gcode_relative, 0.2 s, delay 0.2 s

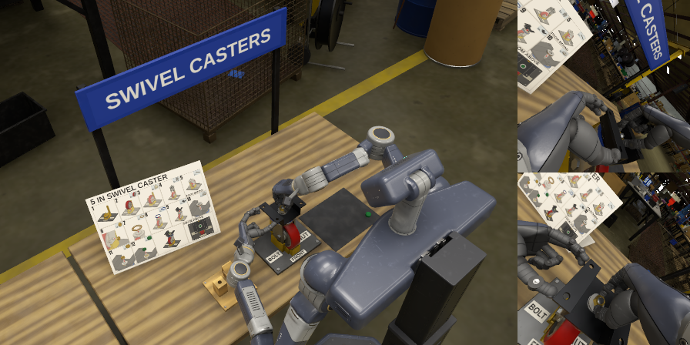R 472 6 201, 0 0 -100, 99 15 0, 6, tips 15 31 124, 16 60 126, 7 44 64, -10 41 57, -21 40 52. L 470 89 205, 2 -100 0, -100 -2 10, 70, tips 15 -4 124, 24 -89 126, 7 -89 125, -10 -40 66, -21 -39 59. Base. Camera -310 731 1472, 55 -43 -72, -63 -78 -1

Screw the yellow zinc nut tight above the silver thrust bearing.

T1 G91 G1 X0.0 Y0.6 Z-0.3 A-0.4 B-0.3 C-25.3 S0.0
T1 M100 (index) -0.7 1.1 0.2
T1 M100 (ring) 0.4 1.7 -0.7
T2 G91 G1 X0.1 Y0.4 Z-0.1 A0.0 B0.0 C0.0 S69.3
